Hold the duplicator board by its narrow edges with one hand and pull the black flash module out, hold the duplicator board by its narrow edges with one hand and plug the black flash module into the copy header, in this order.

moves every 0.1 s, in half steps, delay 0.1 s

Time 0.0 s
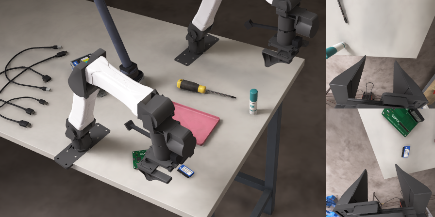C544 R462799490498600502566500575075 L558801602498600501566501576075

hold
R498494507499496496500 L496494493497498500500
R495482515497490487500 L487482479494494500494
R488466532495482473500 L476462457489488499500
R482450550491470460500 L461440431480482499494
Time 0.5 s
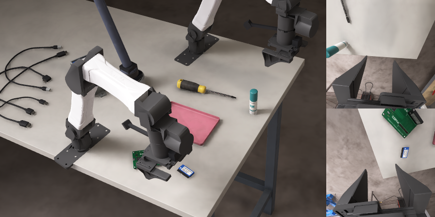C544 R461798492503600501563497578075 L557799600497600500563502577069

R479452564486464454500 L442436412476476503500
R475466572485460452500 L424444404477472510494
R471490576485458455500 L413460403480472517500
R468512576483456459500 L409474404484472522493
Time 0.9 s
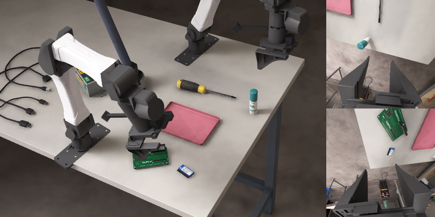C544 R457790504534594497540488591075 L546790583495599485549515586057

R469536574481456460500 L404488406491472526500
R473558569483456462500 L404498406497474530494
R477578559485460468500 L403504410498474531500
R482588553486464475500 L398506416501474531494
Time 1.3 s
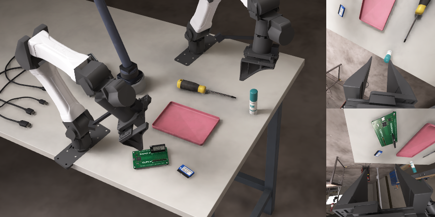C544 R451798517559581500509493599075 L528787565482596477529528592044

R486584542490472482500 L393502420505474533500
R491566532494478487500 L393500423509476535494
R496540520 L392508427512476535500
R498520513 L387522434516478534494
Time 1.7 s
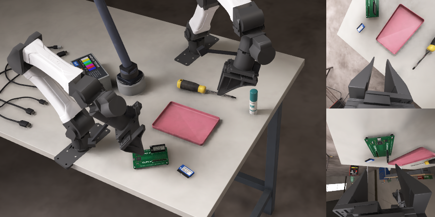C544 R449811523567574505493499600075 L510787552467591475509529595032

R498508507499496498500 L392538443520480533500
L403552449523482530500
L416556462525484526500
L430554474524488521500
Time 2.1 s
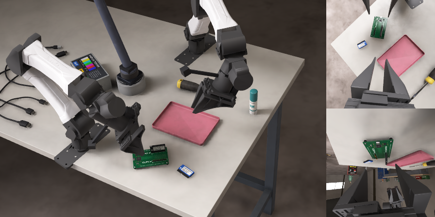C544 R449813524568573506490501600075 L488794540450585481488515598026

L443546483520492517500
L457538490516494512500
L472528495512496508500
L483520499
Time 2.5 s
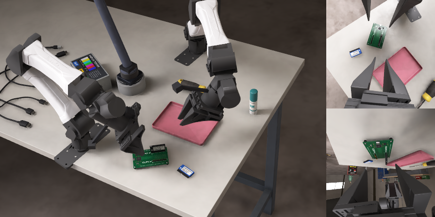C544 R449813524568573506490501600075 L479800537444582487482504598026

hold
hold
R500506503503500500500
R505520503505502503500 L485518498
R511536504510504505500 L475526495
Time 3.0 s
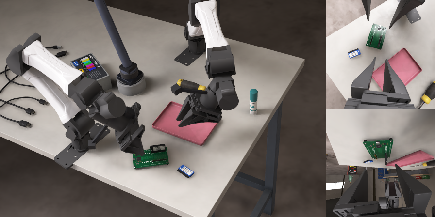C544 R449813524568573506491500600075 L478801536443581488481502598026

R513548502511506506500 L464534495505500503500
R511552501512506508500 L459540496
R511548501512506508500 L456542496505500503500
R508540501508506506500 L456540496505502503500
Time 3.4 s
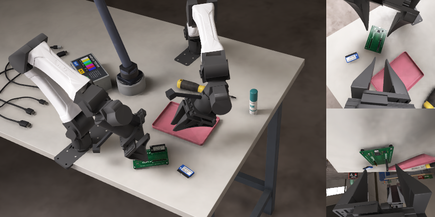C544 R451820525566575509493494600075 L474804535443581488481501598026

R505526503505504503500 L456538496505502503500
L458536497
L466532498505500503500
L475524498505500503500
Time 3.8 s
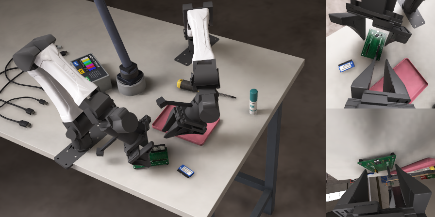C544 R453826525563577510497489599075 L465810534442581490482500598026

L484518500
hold
hold
hold
R498508501500500500500
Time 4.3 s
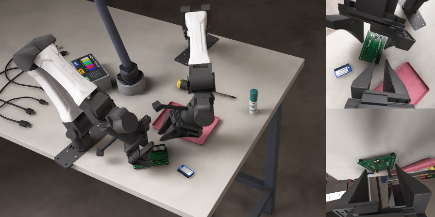C544 R453826525563577510497489599075 L463812533442581490482498598026

R497512500500500497500
R497514503
R497514503
hold
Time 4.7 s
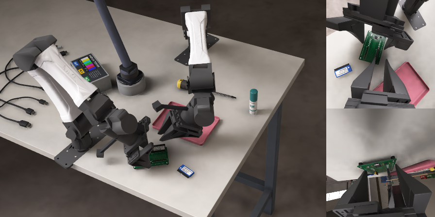C544 R452827525564576510497489599075 L463812533442581490482498598026

hold
R498508501500500500460
R498508501500500500460
R498508501500500500460
R497508503500500500490
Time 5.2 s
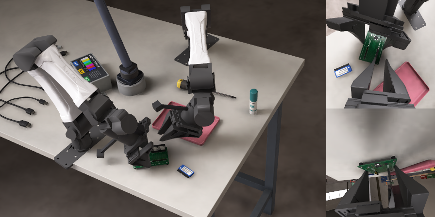C544 R453827524565576510497490599069 L463812533442581490482498598026

R497506503500498500490
R498500504501496502490 L491510502
R499492508501494502500 L491506502
R498490510501492502500 L490504504501502502500
R501492513500490500500 L487500503
R502496511499488498500 L486496505500502503500
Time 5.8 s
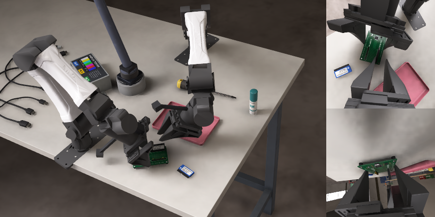C544 R452827525564576512495489599069 L462811533442581491482498598026

R501500513 L487494503
R482514513502496509500 L487490503497502503500
R460532519506498519500 L487486501
R443544523507502529500 L489484502
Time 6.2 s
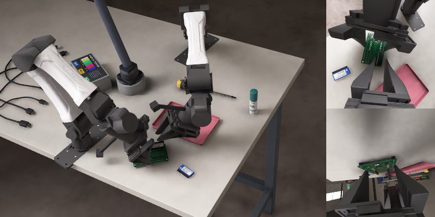C544 R452827527563577514490490599069 L461812534441580491483499599026

R428554531510502536500 L492482499
R426554530510502536500
R427552532 L494482500496500501500
hold
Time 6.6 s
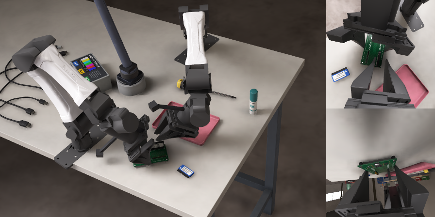C544 R451827527562577514490490599069 L460812534441580491483498599026

hold
L490500498498502501500
L487516498
L488536495499504498500
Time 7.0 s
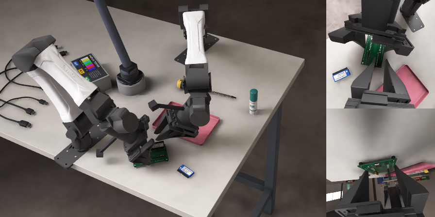C544 R451827527562577514490490599069 L460811534441580491483499599026

L489554496503504497492
L493558501
L497550503
hold
